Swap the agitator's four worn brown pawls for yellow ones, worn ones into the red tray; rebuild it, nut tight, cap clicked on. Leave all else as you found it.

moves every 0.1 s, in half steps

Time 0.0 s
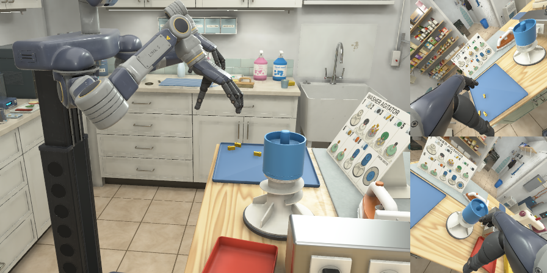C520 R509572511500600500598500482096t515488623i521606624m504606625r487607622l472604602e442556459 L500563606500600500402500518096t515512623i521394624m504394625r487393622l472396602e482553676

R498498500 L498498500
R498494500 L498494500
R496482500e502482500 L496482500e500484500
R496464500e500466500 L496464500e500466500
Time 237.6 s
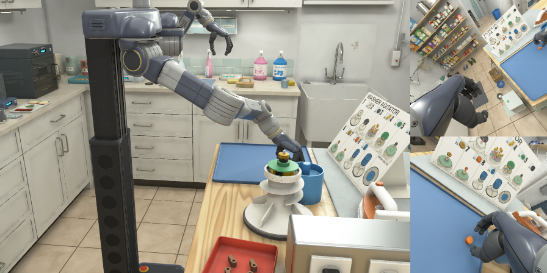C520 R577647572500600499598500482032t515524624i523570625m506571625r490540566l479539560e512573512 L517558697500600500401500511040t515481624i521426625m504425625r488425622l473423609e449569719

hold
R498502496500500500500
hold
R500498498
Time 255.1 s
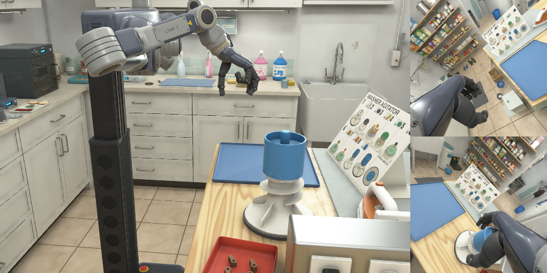C520 R524565530500600500597500525070t515504624i524589625m506589625r490540566l479539560e441529472 L517558696500600500401500511040t515481624i521426625m504425625r488425622l473423609e449569719

hold
hold
hold
hold
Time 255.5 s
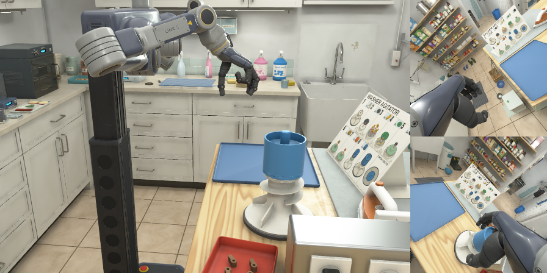C520 R524565530500600500597500525070t515504624i524589625m506589625r490540566l479539560e441529472 L517558696500600500401500511040t515481624i521426625m504425625r488425622l473423609e449569719

done
